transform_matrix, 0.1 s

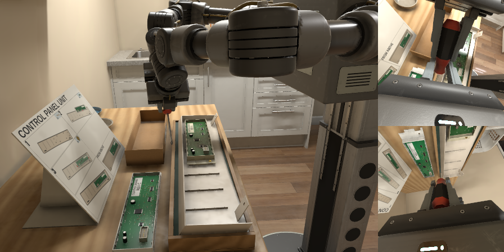R 531 -20 250, 0 71 -71, -100 1 0, 28. L 530 0 228, 0 -70 -71, -100 1 0, 28. Base. Camera 609 842 516, -16 -91 -38, -98 18 -3
right matrix: -0.007 -1.000 0.001 0.531 -0.707 0.006 0.708 -0.020 -0.708 0.005 -0.707 0.250; gripper: 0.028
left matrix: -0.003 -1.000 -0.005 0.530 -0.711 0.006 -0.704 0.000 0.704 0.001 -0.711 0.228; gripper: 0.028
base: 0.000 0.000 0.000

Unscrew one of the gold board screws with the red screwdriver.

right matrix: -0.007 -1.000 0.003 0.531 -0.707 0.007 0.707 -0.020 -0.707 0.003 -0.707 0.250; gripper: 0.000
left matrix: -0.004 -1.000 -0.005 0.530 -0.710 0.006 -0.704 0.000 0.704 0.001 -0.710 0.228; gripper: 0.052
